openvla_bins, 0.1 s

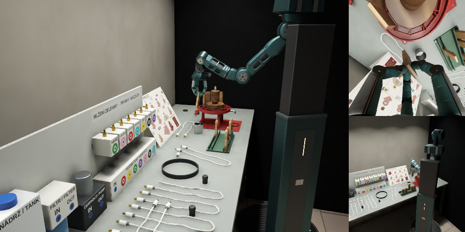R 152 -144 1872, -5 97 22, 10 23 -97, 6, tips 0 -7 147, 17 10 152, -6 4 150. Base. Camera 637, -1 -96 -29

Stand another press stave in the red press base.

133 122 135 130 100 112 4 128 128 128 128 128 128 128 128 128 128 128 128
